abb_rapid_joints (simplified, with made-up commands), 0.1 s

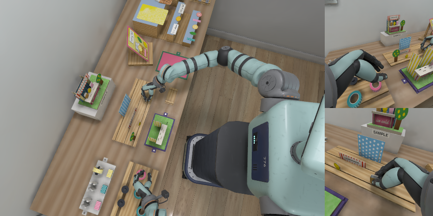R joints 31 50 -32 92 71 -53 66, 546 -226 866, 0 58 -82, 98 -15 -11, 0, tips 12 32 104, 18 42 105, 3 45 105. L joints 42 66 -47 114 78 -40 69, 478 143 964, -9 -64 -76, -99 15 0, 15, tips 13 -25 105, 17 -53 106, 3 -53 105. Torso joints 284. Base. Camera 415 85 1809, 4 -28 -96, -99 -15 0
T_ROB_R: MoveAbsJ [30.7,49.9,-31.7,91.8,71.4,-53.1,65.7], v10, fine, tool0;
T_ROB_R: g_MoveTo 0.0;
T_ROB_R: Set_thumb [12.4,31.9,104.4];
T_ROB_R: Set_index [18.3,42.3,105.4];
T_ROB_R: Set_middle [3.0,44.7,105.2];
T_ROB_L: MoveAbsJ [41.8,66.2,-47.4,114.0,77.5,-40.1,69.2], v10, fine, tool0;
T_ROB_L: g_MoveTo 14.9;
T_ROB_L: Set_thumb [12.7,-25.4,105.0];
T_ROB_L: Set_index [17.4,-52.7,105.8];
T_ROB_L: Set_middle [3.2,-53.2,105.5];
Set_torso [283.8];
Set_base [0.0,0.0,0.0];

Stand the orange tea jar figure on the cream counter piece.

T_ROB_R: MoveAbsJ [31.5,50.9,-31.4,93.0,72.4,-54.6,67.1], v80, fine, tool0;
T_ROB_R: Set_thumb [12.7,37.7,102.7];
T_ROB_R: Set_index [17.9,38.6,103.8];
T_ROB_R: Set_middle [3.1,42.7,104.4];
T_ROB_L: g_MoveTo 15.0;
T_ROB_L: Set_thumb [12.0,-25.7,105.0];
T_ROB_L: Set_index [17.4,-53.4,105.8];
T_ROB_L: Set_middle [3.2,-53.5,105.5];
Set_base [-0.1,-0.1,0.0];
